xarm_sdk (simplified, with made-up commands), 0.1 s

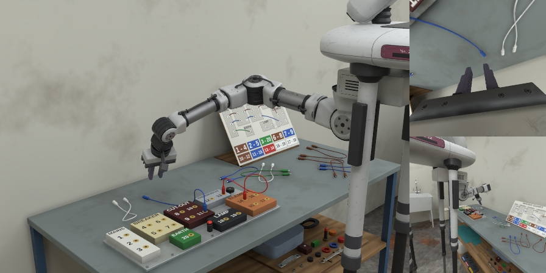R 793 355 115, 46 -13 -88, 27 96 0, 26. Base. Camera -552 1342 772, 70 -64 -30, -68 -73 -2
arm.set_servo_cartesian([792.8, 354.9, 114.9, -179.8, 28.7, 164.2])
arm.set_gripper_position(203)
base.move(0.0, 0.0, 0.0)

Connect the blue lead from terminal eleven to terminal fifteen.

arm.set_servo_cartesian([807.1, 318.5, 92.3, -179.6, 34.5, 177.3])
base.move(0.0, 0.2, 0.0)
